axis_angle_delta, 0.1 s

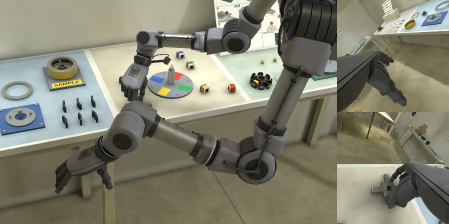R 487 -230 21, 0 0 -100, 33 94 0, 25, tips 15 19 124, 23 75 125, 5 43 72, -11 40 64, -27 37 58. L 518 346 188, 0 0 -100, -100 0 0, 96, tips 15 12 123, 26 -105 124, 5 -106 125, -16 -106 122, -40 -102 103. Base. Camera 248 1218 1131, 7 -78 -62, -99 -13 5

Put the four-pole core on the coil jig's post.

right position: 0.0 0.1 -0.2; gripper: 3.7; thumb: 0.0 -1.0 0.0; index: 0.1 0.8 0.0; middle: 0.0 0.0 0.3; ring: 0.0 0.0 0.2; little: 0.0 0.0 0.2
left position: 0.0 0.0 0.0
base: 0.0 0.0 0.0
